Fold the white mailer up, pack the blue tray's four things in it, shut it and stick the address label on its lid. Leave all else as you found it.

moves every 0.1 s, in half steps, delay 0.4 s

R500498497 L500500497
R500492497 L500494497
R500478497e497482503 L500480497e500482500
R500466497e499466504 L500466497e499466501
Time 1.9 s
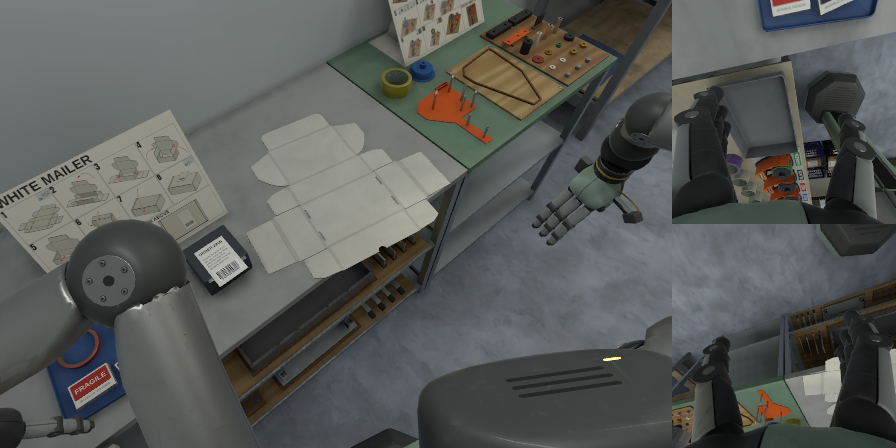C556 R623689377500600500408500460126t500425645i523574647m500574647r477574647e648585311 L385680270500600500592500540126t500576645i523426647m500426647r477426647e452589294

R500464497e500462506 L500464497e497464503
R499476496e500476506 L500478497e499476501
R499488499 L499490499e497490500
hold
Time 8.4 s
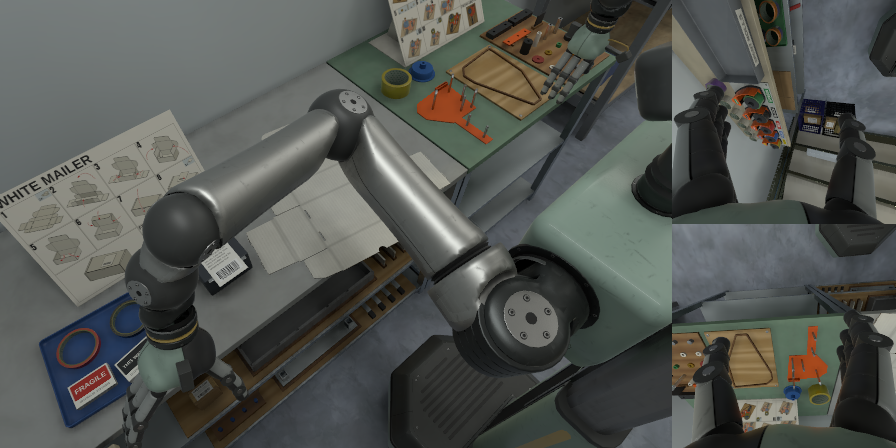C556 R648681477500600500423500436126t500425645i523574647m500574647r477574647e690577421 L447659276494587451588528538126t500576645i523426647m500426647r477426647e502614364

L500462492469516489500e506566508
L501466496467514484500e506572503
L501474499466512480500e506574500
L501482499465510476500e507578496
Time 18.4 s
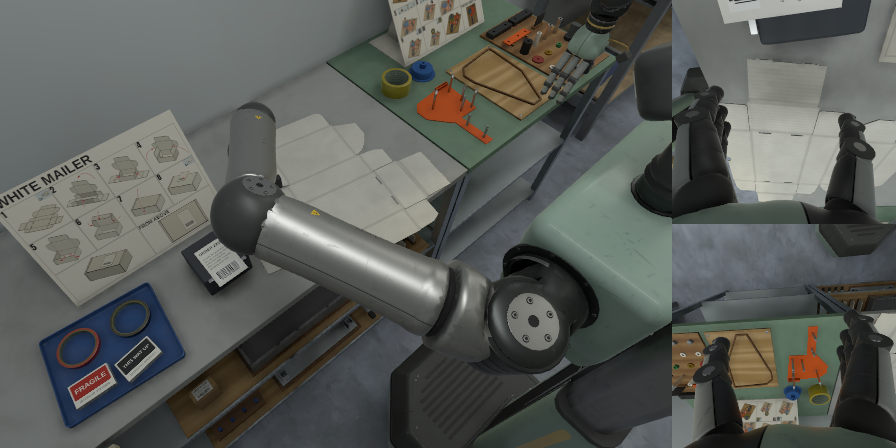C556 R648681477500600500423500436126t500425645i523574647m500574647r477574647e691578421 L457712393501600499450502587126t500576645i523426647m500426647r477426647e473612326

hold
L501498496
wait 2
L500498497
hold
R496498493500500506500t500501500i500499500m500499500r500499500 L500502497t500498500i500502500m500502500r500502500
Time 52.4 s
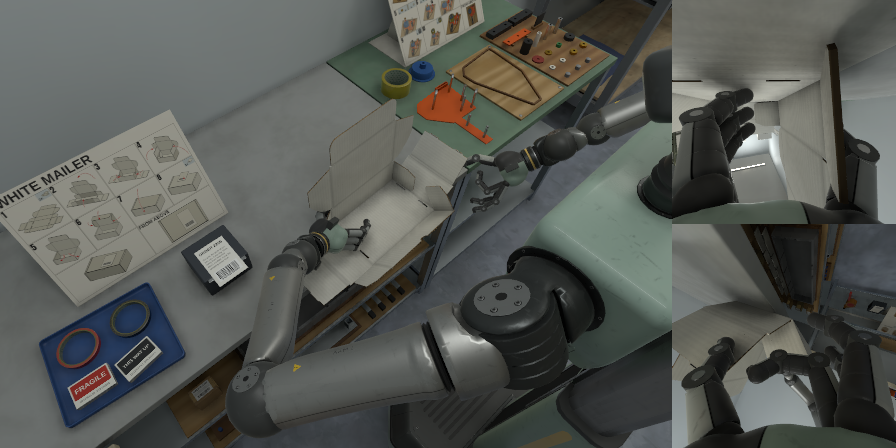C556 R583727426416554496536550421029t500431644i523534647m500478597r477558647e701640436 L505730405545550574420487558071t500545645i523458647m500457647r477457646e472661283

R436478515516494462500t500503500r500499500
R439480527516494462500t500493500r500498500
R443482531516494462500t500491500r500496500 Li500501502
R450490515517488463500t500490499r500493501 Lt500497499
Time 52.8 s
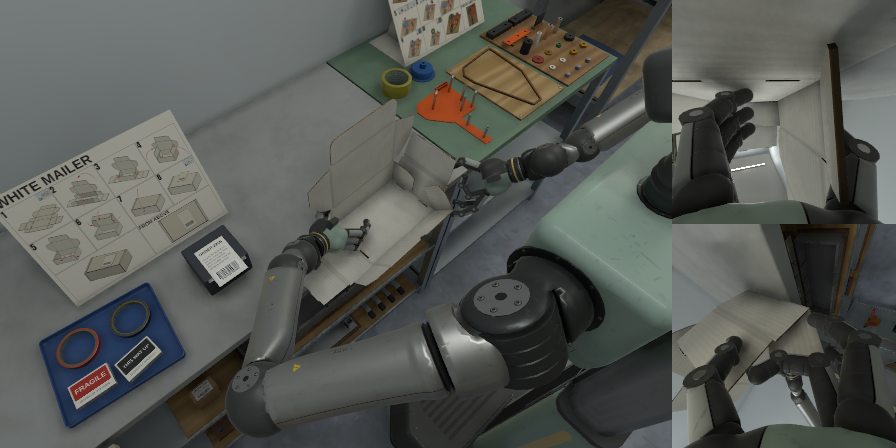C556 R570722423422562512534558426016t500445645i523534647m500478597r477558647e687644445 L505730405545550574420487558071t500545645i523457646m500457647r477457646e472661283

R456500501516482462500t500490499r500491501 Li500501502
R466508500509480460500t500490498r500489502
R470512504501480459500 Lt500498500
R476516507494484458500
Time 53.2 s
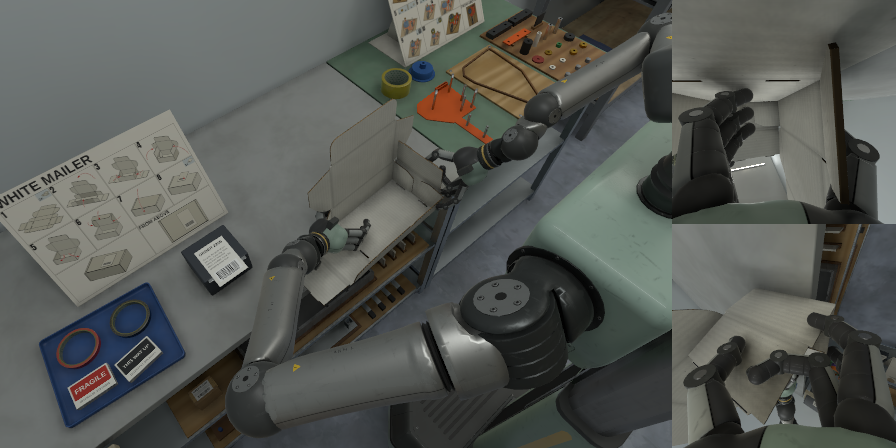C556 R558718427440578517553555436020t500441645i523534647m500478597r477560646e658634457 L505730405545550574420487558070t500545645i523457646m500457647r477457646e472661283

R479518510487488456500 Li500500502
R484518513483496458500
R489518514480504458500e419482482 Li500500503
R496518516479506456500t500511502r500502500e417480476
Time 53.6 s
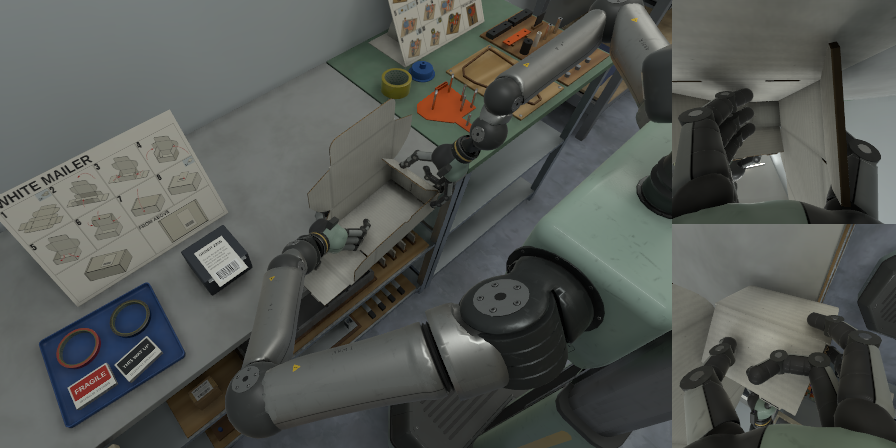C556 R553719426461591513576540448029t500432643i523534647m500478597r477556647e634626458 L504730405545550574420487558070t500544644i523457646m500457647r477457646e472661283

R501518516477504458500t500516503r500503499e431490479 Lt500498501
R521514516475494469500t500521504r500503499 Li500499502
R534512514475486480500t500519504r500500499
R528526511483490489500t500513504r500498500
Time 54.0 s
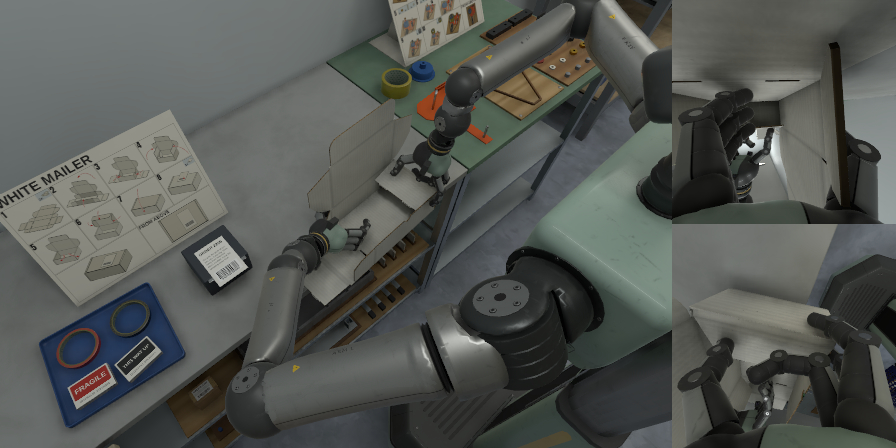C556 R551722427490600500584508447030t500431643i523535647m500478597r477556647e617622454 L504730405545549574420486558070t500544644i523458647m500457647r477457646e472661283

R516536507496498493500t500503503 Lt500499500
R511532508511510489500t500493500m500501505
R511526514518518482500t500482496m500502507 Lt500499500
R513520518521522476500t500478494m500503509e445490476
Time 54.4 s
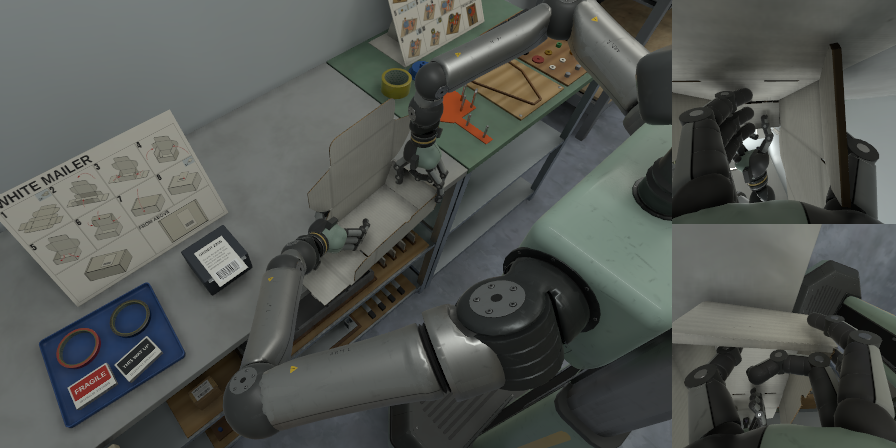C556 R554725428508598484587485453014t500447647i523535647m500478596r477560646e614623453 L504730405545549574419487558069t500544645i523457647m500457647r477457646e472662283

R516512521521524476500t500478493m500504510e442476470
R518504527518522479500t500480493m500504510e453474473
R518502527513520484500t500483492m500504509e470486482 Li500498501
R516508524510516490500
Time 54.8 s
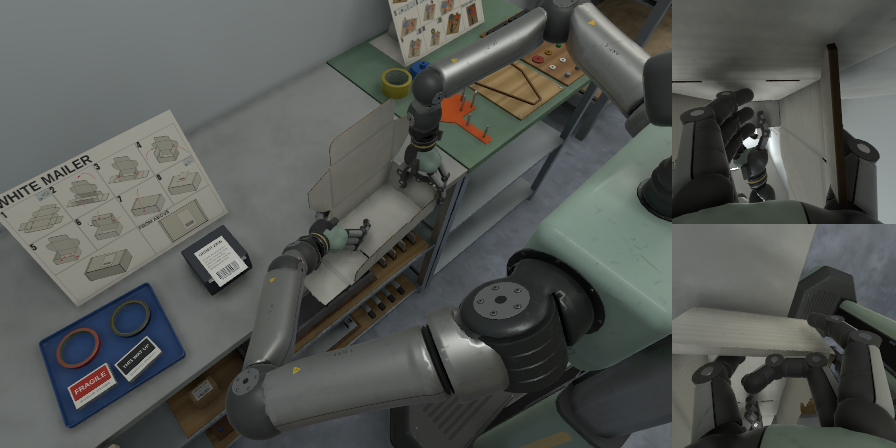C556 R554727427514599492584484448017t500443647i523535647m500477590r477558646e606622450 L504730405545549575420486558071t500545645i523458647m500457647r477457646e472662283

R513518518506512494500t500517503m500497498
R513526518t500525505m500495495
R514528520t500523505 Li500497500
R518522516t500519505m500495495 Li500496500
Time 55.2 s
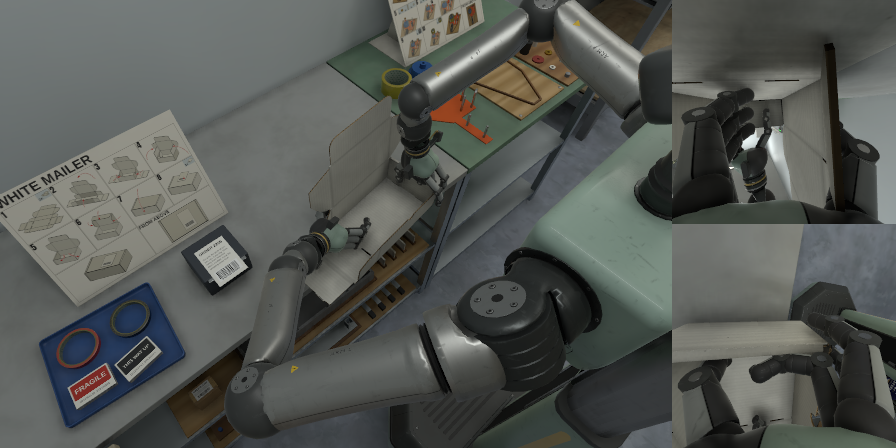C556 R555727429523597500577482439035t500427642i523535647m500480599r477558646e598618445 L505730406545548575419486557071t500545645i523458647m500457647r477457646e472662283

Rt500514505m500498497
Rt500510505m500500499 Lt500498499
hold
hold
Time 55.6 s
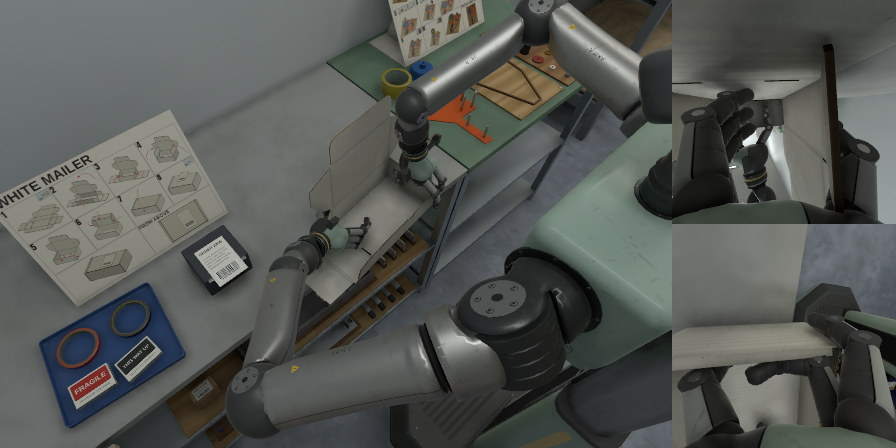C556 R554730429523597502577484438019t500440644i523535647m500477596r477558646e598620445 L505730406545548576419486557070t500545645i523458647m500457647r477457646e472662283

R513496530499502493500 L500546486i500496501
R507484544499496493500 L501548487
R507480541501500493500t500494496m500503504 Lt500498500i500495501
R511480528t500496495m500505506r500499501
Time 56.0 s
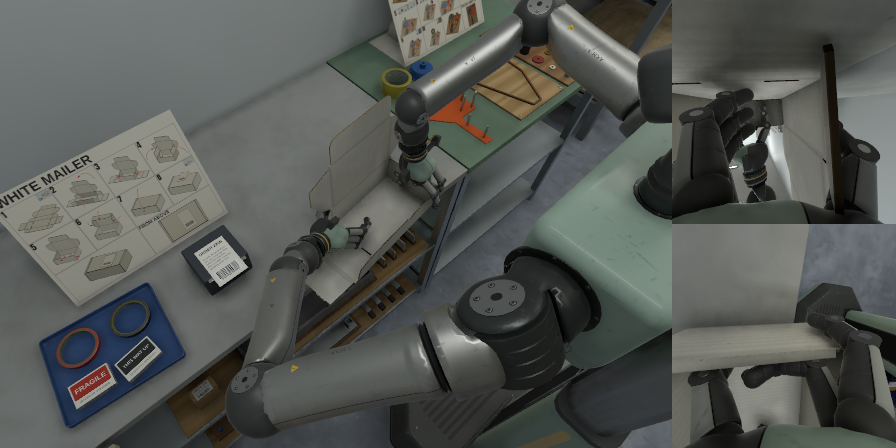C556 R554731429522598503577484438017t500441647i523535647m500476594r477558646e598620445 L505730406545548576419486557070t500544645i523458646m500457647r477457646e472662283

R514492520t500497495 L497548480
R513506518t500496494m500505505 Lt500499501i500494501
R513516518t500490494
R513522518t500486496m500502504 Li500493501
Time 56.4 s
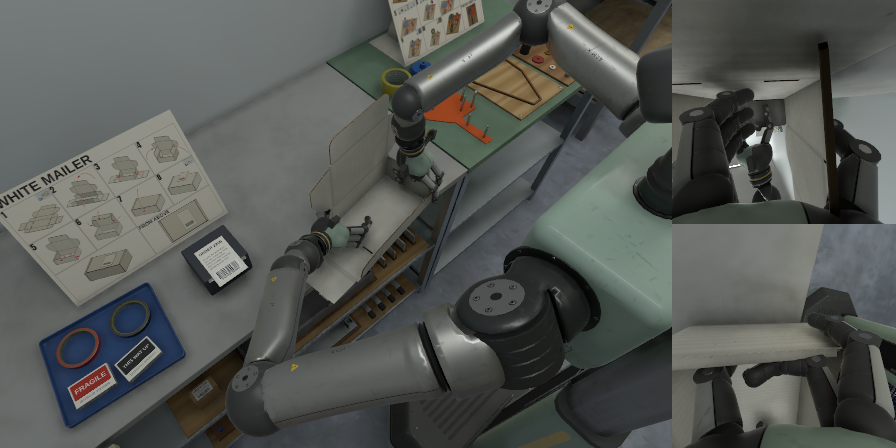C556 R553728433524597502581481444017t500442647i523535647m500477596r477558646e597619444 L506730407545547576419486556070t500544644i523459646m500457647r477457646e472663283

R513520518
R513516518 Lt500497500i500492501
Rt500510506m500495496r500498500
Rt500510506m500495495r500497500 Li500491501
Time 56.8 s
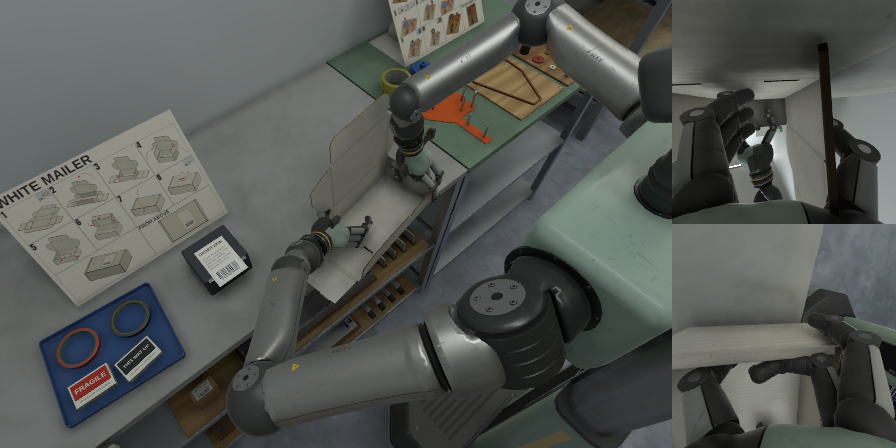C556 R553730433525597503580481443023t500440642i523535647m500481599r477558647e596620444 L506730407545547576419486556071t500545645i523459647m500457647r477457646e473663284

Rt500510506r500496500
Rt500510505m500495493r500494500
R513508518497506497500t500511505m500497494r500493501 Li500490500
R510494516490500501500m500499496r500493502 L499550484
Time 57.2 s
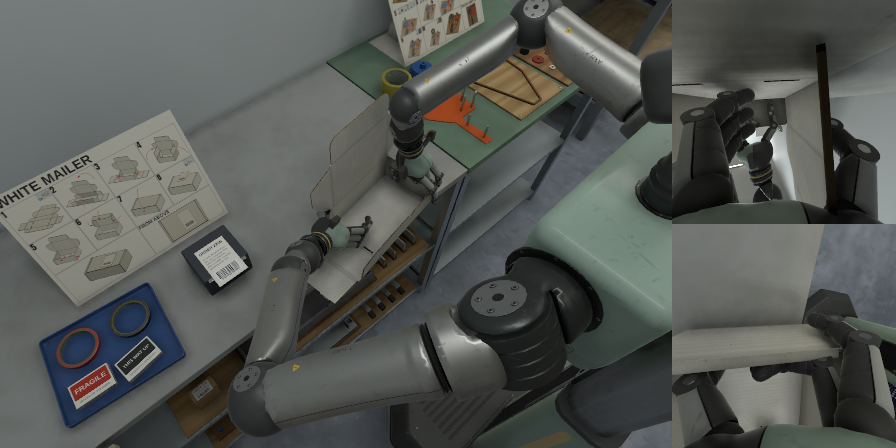C556 R553731433525597504580482442028t500434643i523535647m500480599r477559646e595621444 L506730407545547576419486556071t500545645i523459647m500457647r477457646e473663284

R507480513484496507500 L501550487
R504472516483496508500t500499496m500504506r500503501 L503550486i500490501
R506476520484496507500t500497495m500504508r500507500
R508490520487500504500t500497495m500504509r500509499 L501550484
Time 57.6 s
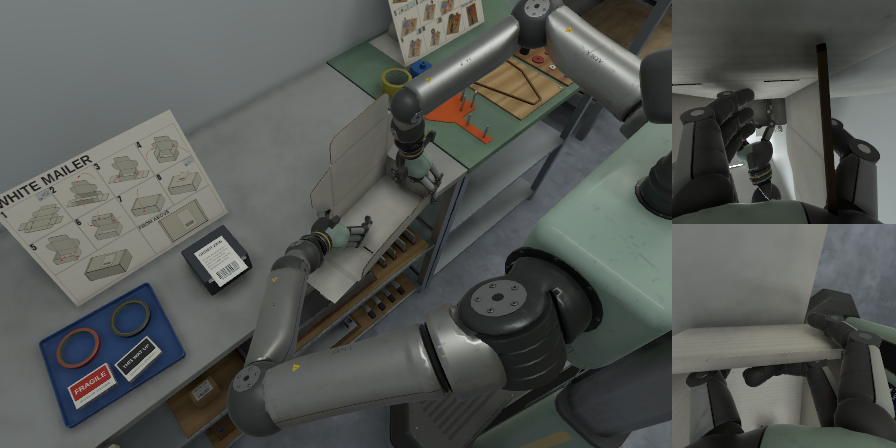C556 R553731433523597503581483443020t500439647i523535647m500476594r477556646e597620445 L506730407545547576419486556070t500545645i523458646m500457647r477457646e473663284

R510504521t500496497m500505509r500505499 Li500489502
R511516520499502499500t500498499m500505509r500499499
R513524518503502497500t500499501m500505509r500496500
R516524518501504496500t500500501m500503508 Lt500499500
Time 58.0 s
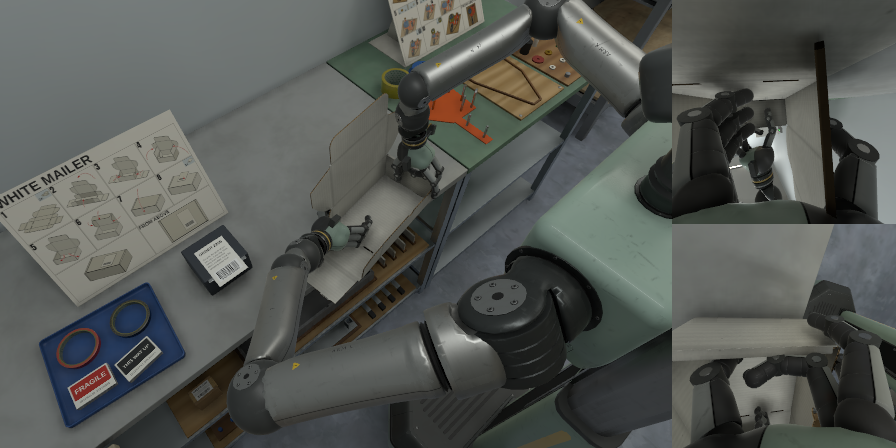C556 R552726434517598494585482450018t500442646i523535647m500477596r477559647e604618448 L506730408545548576419486557070t500544645i523458646m500457647r477457646e472663284

R501500504497500500500m500502507r500496501 L501502504500500500500i500488501
Rm500501506r500494501
Rm500499504r500491501 Li500491500
R506498500m500497498 Lt500501500i500503500
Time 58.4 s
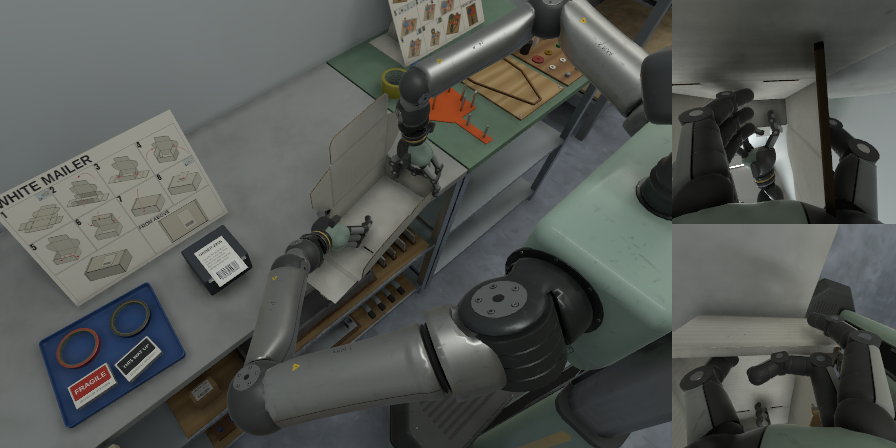C556 R552726434517598495585483450022t500440644i523535647m500479596r477560646e603618448 L506730407545547576419486557070t500544645i523458646m500457647r477457646e472663285

Rm500497494 Li500505500
R504500499m500497491r500498500 L503504494i500506500
R510512504501504499500m500499494r500503499 Li500505499
R518524510503508494500m500501500r500505499 L501508499i500505499
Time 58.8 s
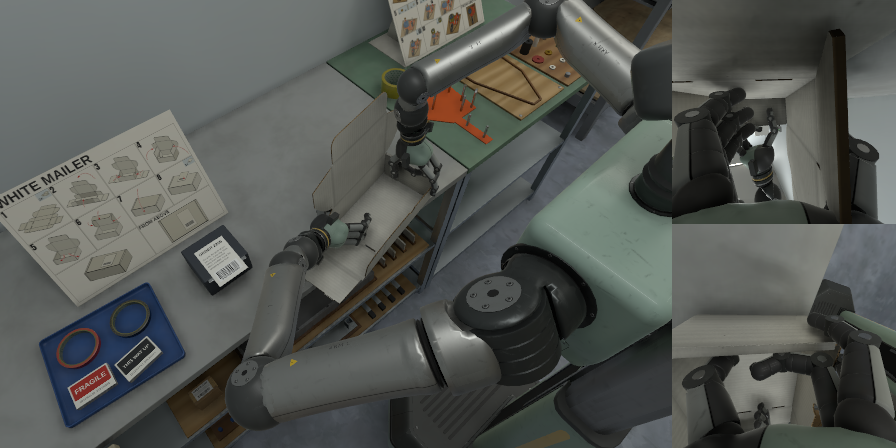C556 R551726435517598494585483451021t500440645i523535647m500479601r477556647e604618448 L505730409545547576419487557069t500544645i523449647m500457647r477457646e472663284

R517520509m500503505r500504500 L501518493499500504500i500505499
R510510504501502499500m500504508 L501520490i500503500
R503498500500500500500m500504509r500501500 L501498501500500500500
Rm500505510
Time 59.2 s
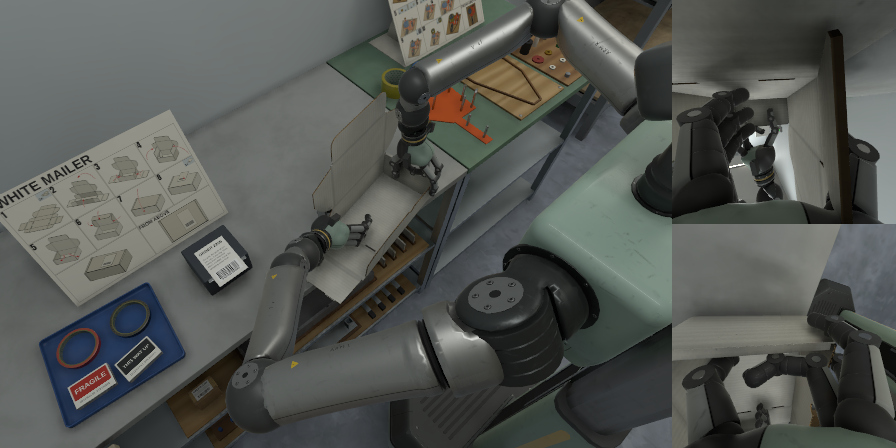C556 R552728436517598494584482449019t500440645i523535647m500476593r477554647e603619448 L505730408545547576419486557070t500544645i523455647m500457647r477457646e473663284

hold
Rm500500499 Li500499500
Rm500497492
R504500499m500496490 L503504494
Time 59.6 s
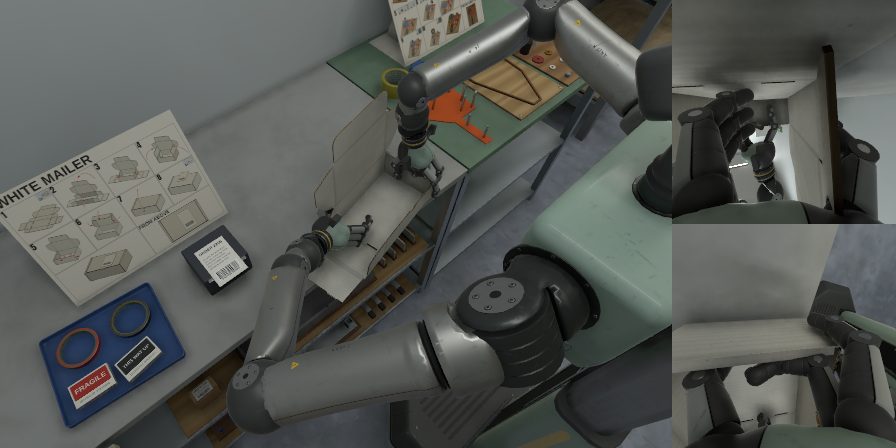C556 R553729436519598495583481448022t500440645i523535647m500479600r477557647e603620448 L506730408545547576418487556070t500544645i523458646m500457647r477457646e473663284

R504504501 L501528487499500507500i500499500
R506506503 L500548480496502513500
R500498500 L500498500500500500500i500498501
R499498501 Li500495502
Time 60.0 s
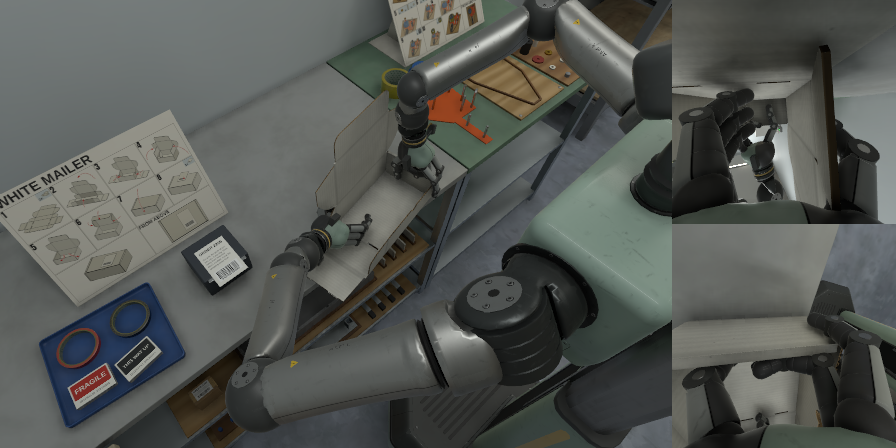C556 R553729436519598494583481448022t500440645i523534647m500479599r477557647e603620448 L506730408545547576419486557070t500544645i523458646m500457647r477457646e473663284

hold
L503500500i500499500
hold
hold
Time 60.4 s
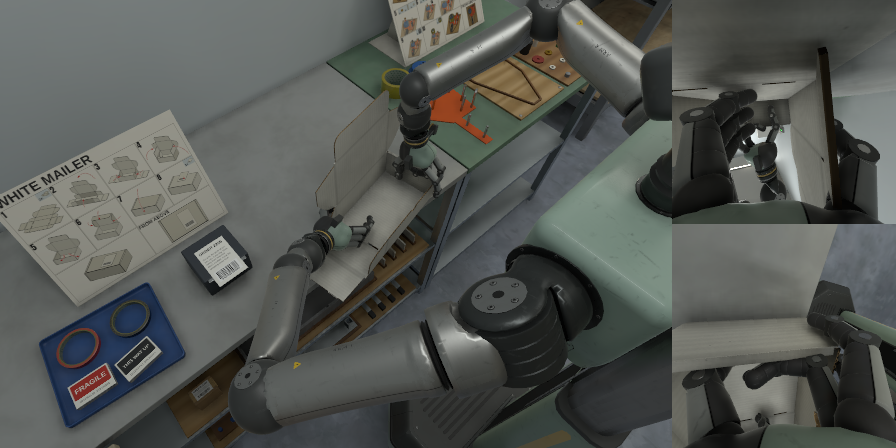C556 R554729436519598494583481448019t500440645i523534647m500477593r477557647e603620448 L506730408545547576419486557070t500545645i523459646m500457647r477457646e473663284

R504502499
R506506500 L501502499
R506506500501500499500 L501522490497500506500
L500546483496500510500
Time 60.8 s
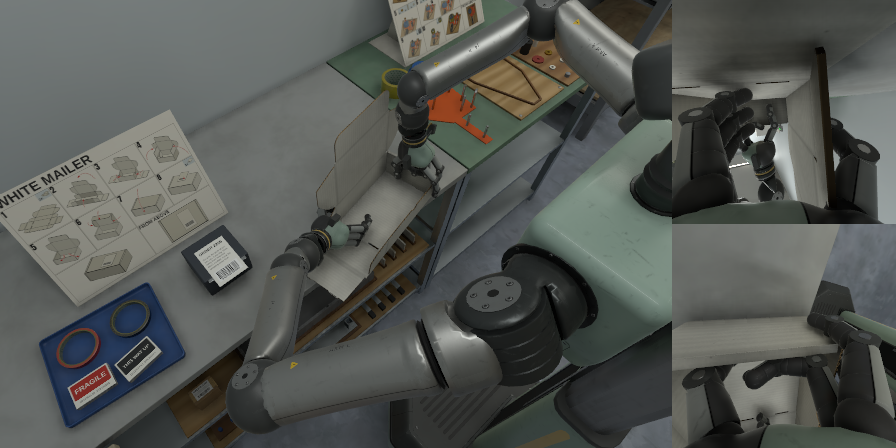C556 R553729436519598494583481448019t500440645i523534647m500477593r477557647e603620448 L506730408545547576419485557070t500545645i523457647m500457647r477457646e473663283

R504504501 L499554479493500510500
R500510503 L493554482i500496501
R499512504 Li500493502
Li500492502
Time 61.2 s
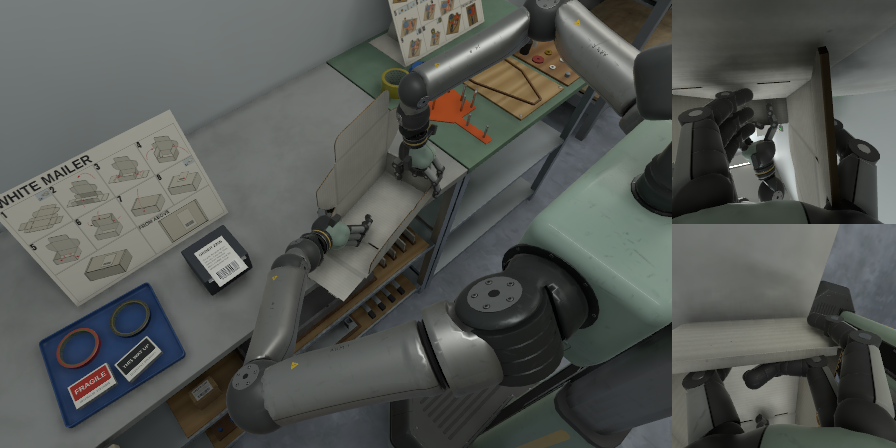C556 R554730436519598495583481448019t500440645i523534647m500477593r477557647e603620448 L506730408544547576419484557070t500545645i523459646m500457647r477457646e473664284

Lt500499500i500491503
Li500490503
Li500489503
R501498504499498501500 L492550483i500488503
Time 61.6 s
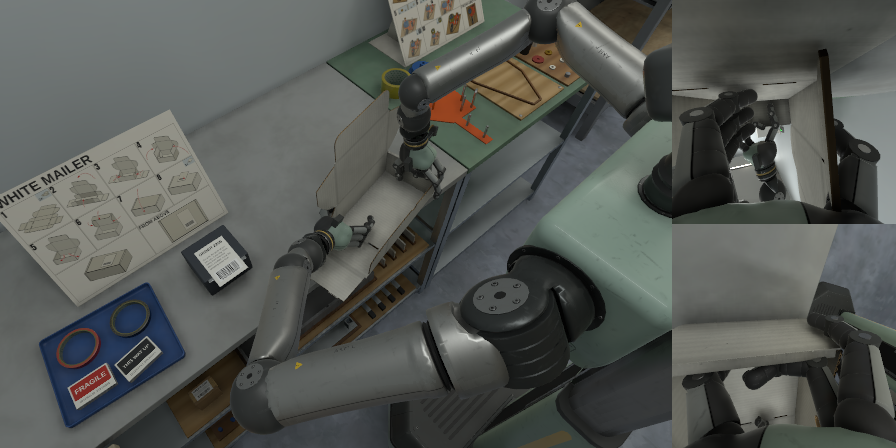C556 R554731436519598495583481447020t500440645i523534647m500477594r477557647e602621448 L507731408545547576419485557071t500545645i523462645m500457647r477457646e473664284

R504480510497494503500 L496542484i500487502
R508460514494488506500 L497534486i500487502
R511444508497490508500 L499532487i500486502
R516436493501496510500 Li500485501
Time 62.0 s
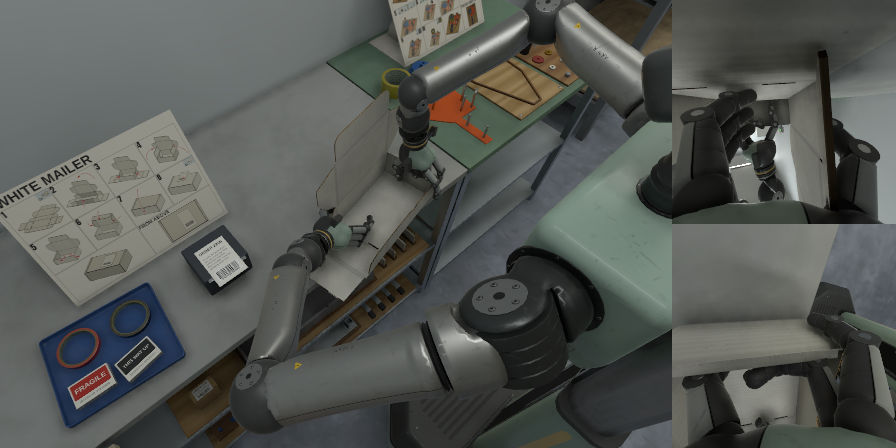C556 R554731436519598495583481447020t500440645i523534647m500477594r477557647e602621448 L507730408545547576419486557070t500545645i523461646m500457647r477457646e473664284

R516428462507506516500t500498500
R514430443510512518500 L500534486i500485501
R509460463507508510500t500499500 Li500484501
R501486487t500501500 Li500483500
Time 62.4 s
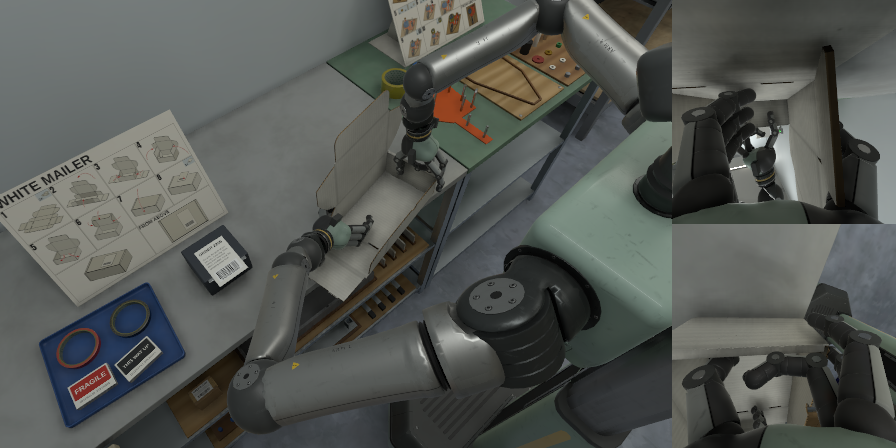C556 R555722437515599495587484453020t500440645i523534647m500477593r477557647e610614450 L506730408544549575419485557070t500545645i523460647m500457647r477457646e473663284

Li500482500
Li500481500
Rt500513500i500511500m500514529r500489500
Rt500510500i500515500m500570553r500492500 Li500481500
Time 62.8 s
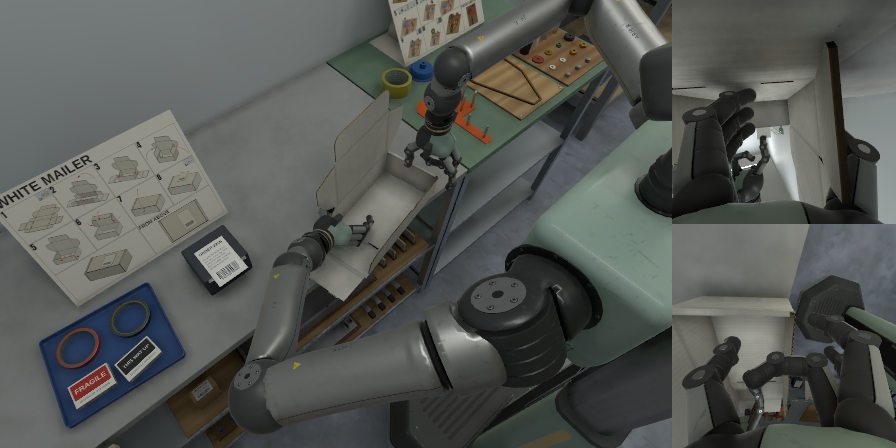C556 R558710429506600500585495448021t500438645i523534647m500477593r477557647e617608451 L507730408544549576419484557070t500545645i523461647m500457647r477457646e473663284

Rt500504500i500516500m500571547r500498500
Rt500495500i500514500m500562523r500506500 Li500480499
Rt500493500i500512500m500529504r500510500
Rt500489500i500512500m500518499r500510500 Li500479499
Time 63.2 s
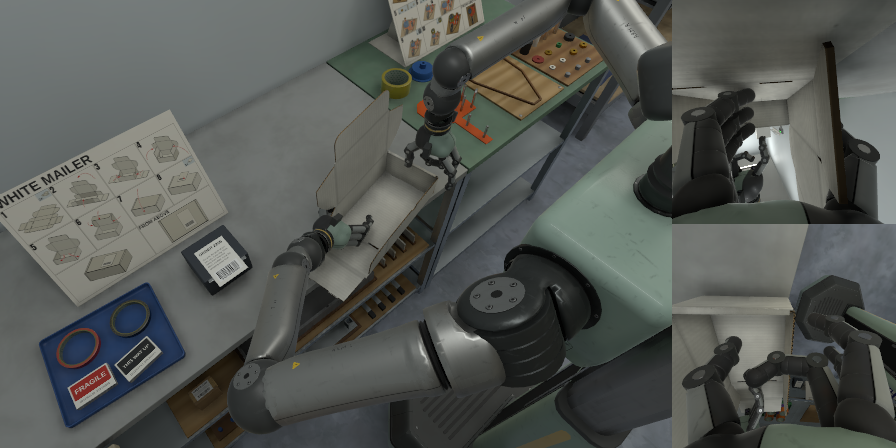C556 R558711429506600500585495448020t500444645i523539647m500482610r477552647e617608451 L506730408544549576419484557070t500545645i523460647m500457647r477457646e473663284

Rt500488500i500512500m500514499r500509500
Rt500489501i500511500m500517499r500511500 Li500479499
Rt500487500i500510500m500512500r500508501
Ri500505500m500506500
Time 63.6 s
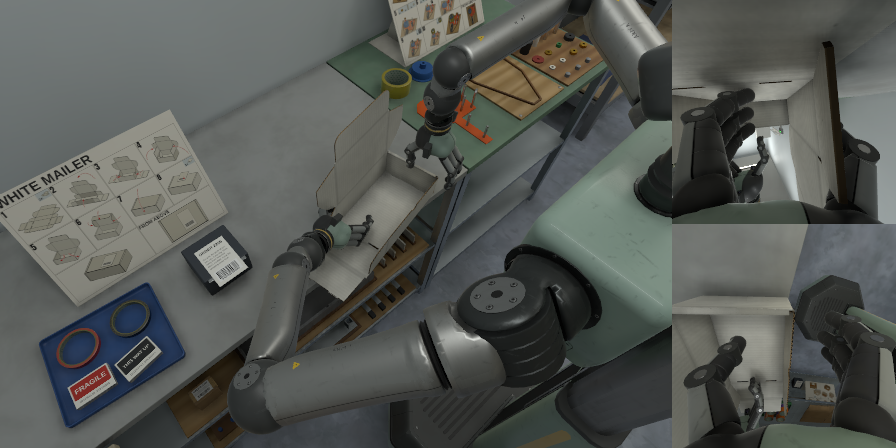C556 R558711429506600500585495448092t500443645i523557647m500552648r477557647e617608451 L506730408544549576419484557070t500545645i523459647m500457647r477457646e473663284

Rt500495500i500504500m500505500r500505500 Li500478499
Rt500498499i500501499m500502499r500502499
R511516486499504501500t500504499i500497499m500496499r500497499 L503532486
R528540463497510503500t500507500i500492500m500491500r500492500e514524511 L503530486i500477499
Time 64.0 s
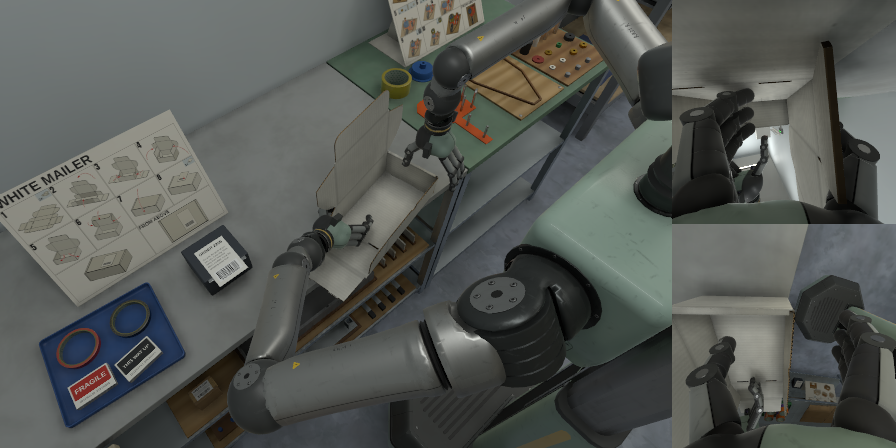C556 R558711429506600500585495448124t500428646i523572647m500570647r477570647e617608451 L506730408544548576419484557070t500545645i523459646m500457647r477457646e473663284

R535556456494510503500t500509500i500491500m500490500r500490500e511534511 L503528489
R533560465496508501500t500510500i500490500m500495500r500490500 Li500477498
R527562473t500509500i500496500m500496500r500496500
R521560482t500504500i500496500m500496500r500497500
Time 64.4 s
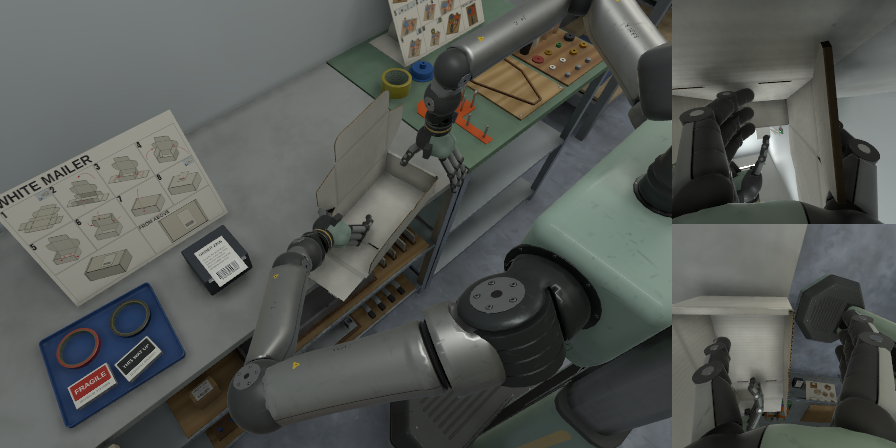C556 R559713427505600499584495446123t500428645i523570647m500569647r477569647e618611452 L506730408544549576419484557070t500545645i523458647m500457647r477457646e473663284

R521544482500504500500t500499500 L504528487497504506500
R521520476500508500500t500500499 L504528487497508506500
R517504469499512501500t500500499i500501500m500501500r500501500 L506528489497514506500
R511498466500514500500t500504500i500498500m500497500r500498500 L506528489497516506500
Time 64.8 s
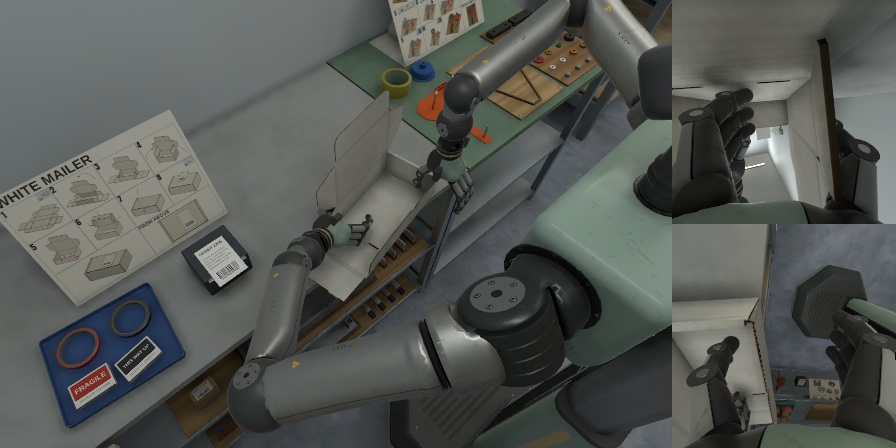C556 R565725421504600497581494442106t500438646i523561647m500561647r477559647e619618454 L506730408543549576419484557070t500545645i523457646m500457647r477457646e473663284

R507498467500514500500t500510502i500495501m500495501r500495501 L506530492497516506500i500479499
R504498470500514500500t500514502i500493501m500493501r500493501 L504530493499516507500
R486500483499512501500t500511501i500495500m500496500r500496500 L504530493499512507500i500482499
R456504501500506503500t500499499i500503499m500504499r500503499e472500491 Li500484500
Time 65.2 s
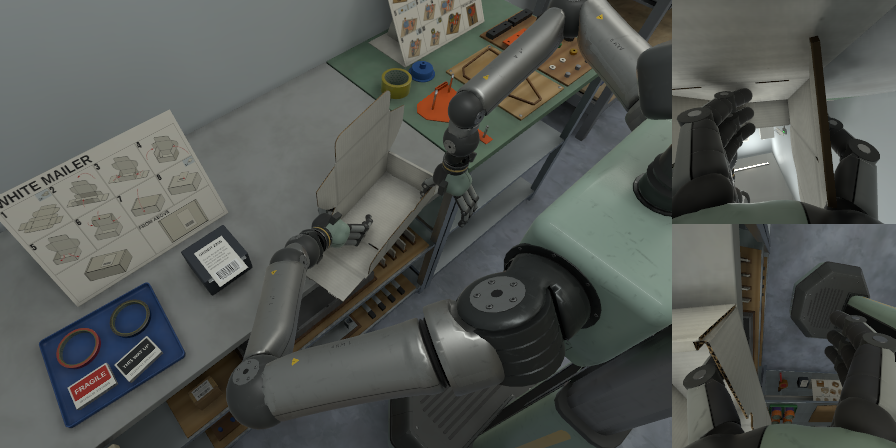C556 R570731415504600496577495436105t500436645i523559647m500559647r477559647e619623455 L506730409548549573423484562070t500545645i523456646m500457647r477457646e472662287

R438506511499504504500m500505499r500505499e465500487 Li500486500
R429506514500504506500 L503530489500502506500
R431506515500502506500 Li500487500
R431504515500502506500 Li500488500
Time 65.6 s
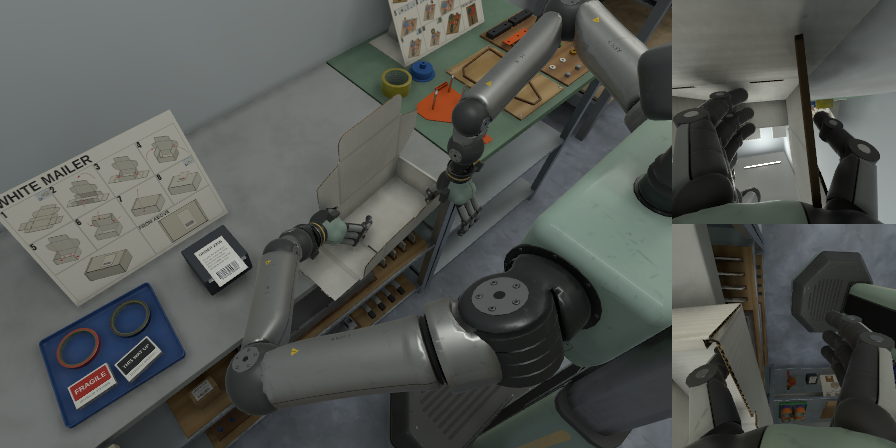C556 R568731410503600495571495429089t500446646i523553647m500553647r477553648e615624453 L507730409554550568429484569070t500545645i523452646m500457647r477457646e471662290

R449502511500502506500 Li500489501
R479500504
Li500490501
R501500501 Li500491501
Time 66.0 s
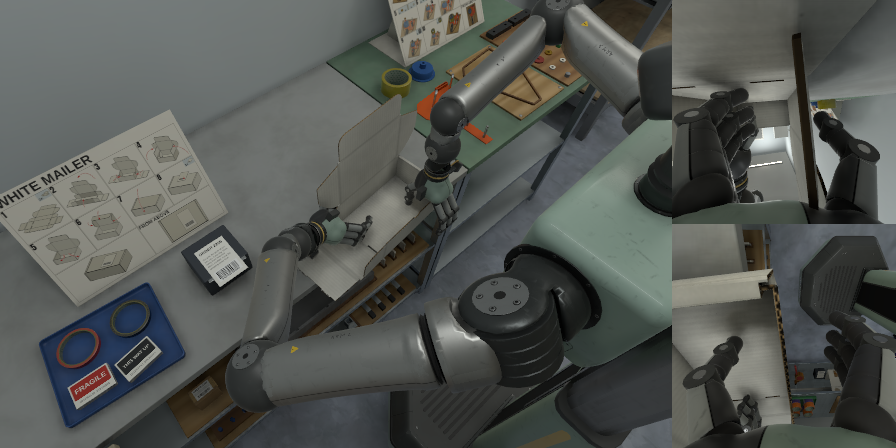C556 R553733413499600495569497428099t500441645i523558647m500557647r477558647e607625450 L507730409555550567430485569070t500545645i523453646m500457647r477457646e471662291

Li500491501
R499512501500498500500 Li500491501
R494528500500496500500 Li500492501
R494540500500496500500
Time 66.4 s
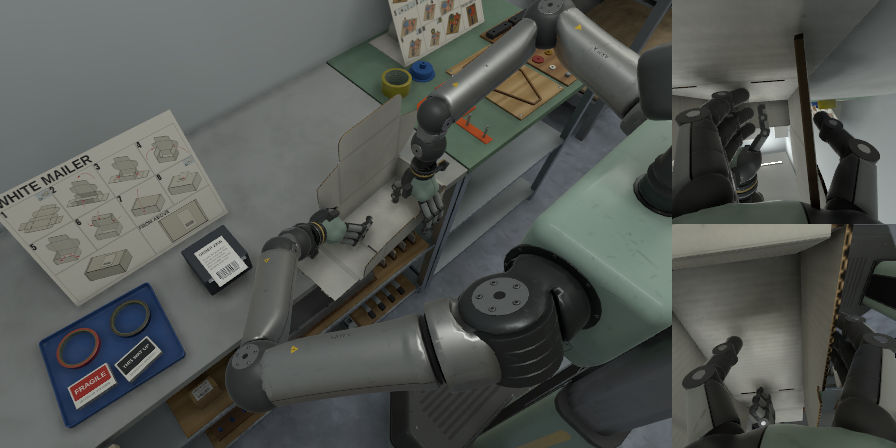C556 R548733414497600495569498428099t500441645i523558647m500557647r477558647e606625450 L507730409555550567430485569070t500545645i523454647m500457647r477457646e471662290

R497542500 Li500493501
R501548499
hold
Rt500500502
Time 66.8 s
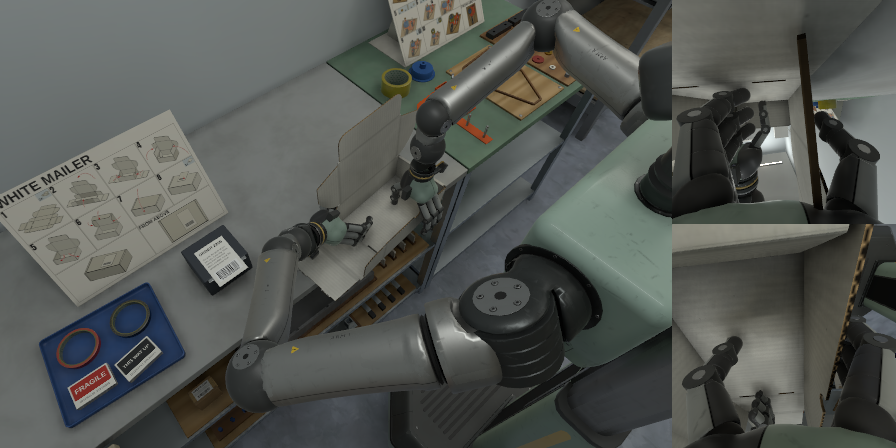C556 R547736414497600496570499429100t500440645i523558647m500557647r477558647e605628449 L507730409555550567430485569070t500545645i523455647m500457647r477457646e471662291

hold
Rt500501503
R501538501 L496520493496484501500i500491500
R500540503 L492504489487462496500
